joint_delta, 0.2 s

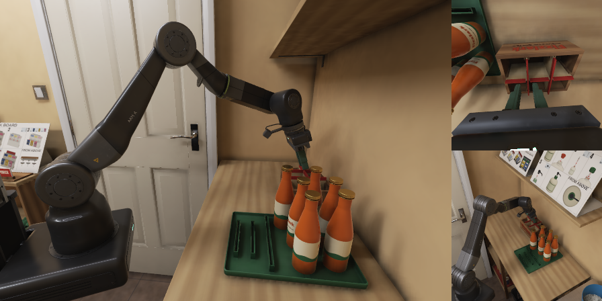R joints -4 48 60 -10 54 31, 753 -49 158, 32 -12 -94, 38 93 1, 24. Torso joints 463. Base. Camera 281 -590 414, 31 90 -29, 94 -33 -1

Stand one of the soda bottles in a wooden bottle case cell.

R510452512492493472524 B500500500
